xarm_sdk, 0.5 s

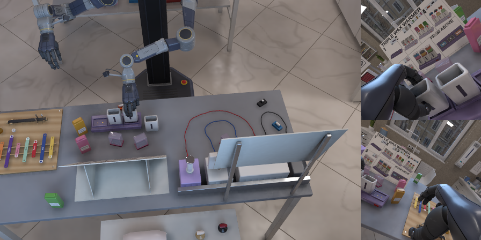R 434 -455 273, 31 14 -94, 95 -4 30, 62, tips 15 8 124, 23 85 125, 6 85 125, -10 40 66, -21 39 60. L 628 -139 110, 29 3 -96, -96 -3 -29, 37, tips 14 -17 125, 24 -68 125, 6 -69 125, -10 -43 55, -22 -41 51. Base. Camera 1639 39 1520, -55 4 -83, 8 100 -1
right.set_servo_cartesian([434.2, -455.1, 273.0, 162.1, -8.1, 90.3])
right.set_gripper_position(549)
right.move_thumb(15.0, 8.1, 124.4)
right.move_index(23.5, 85.1, 125.3)
right.move_middle(6.2, 85.2, 125.4)
right.move_ring(-9.7, 40.2, 66.1)
right.move_little(-21.3, 39.3, 59.8)
left.set_servo_cartesian([628.4, -139.1, 110.3, -163.2, 0.9, -87.9])
left.set_gripper_position(327)
left.move_thumb(14.3, -16.6, 124.5)
left.move_index(23.8, -68.3, 125.3)
left.move_middle(6.0, -68.9, 125.2)
left.move_ring(-10.0, -43.2, 55.5)
left.move_little(-21.7, -41.5, 50.7)
base.move(0.0, 0.0, 0.0)

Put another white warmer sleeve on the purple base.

right.set_servo_cartesian([434.0, -455.0, 273.1, 162.1, -8.1, 90.3])
right.move_thumb(15.4, 7.6, 124.4)
right.move_index(23.5, 84.7, 125.2)
right.move_middle(6.1, 85.7, 125.3)
right.move_ring(-9.8, 40.3, 65.5)
right.move_little(-21.1, 39.3, 59.8)
left.set_servo_cartesian([628.6, -138.5, 98.9, -163.1, 0.9, -87.8])
left.set_gripper_position(199)
left.move_thumb(15.3, -35.6, 120.7)
left.move_index(22.7, -59.3, 123.2)
left.move_middle(5.7, -60.9, 122.8)
left.move_ring(-10.2, -43.5, 55.3)
left.move_little(-21.3, -41.4, 50.7)
